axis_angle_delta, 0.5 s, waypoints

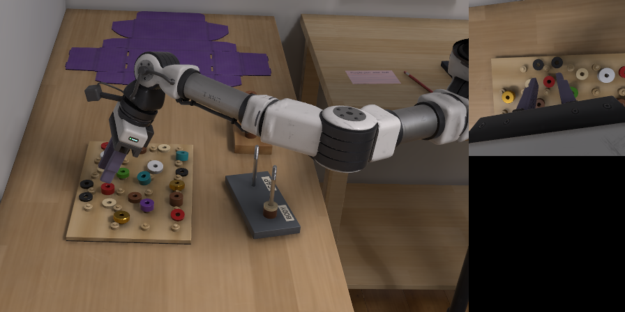R 913 141 60, 40 14 -91, 34 -94 1, 35. Base. Camera 570 1344 866, 7 -85 -52, -99 -12 6

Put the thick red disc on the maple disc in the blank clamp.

position: 0.0 -0.2 -3.4; rotation: 0.58 0.81 0.00 0.7
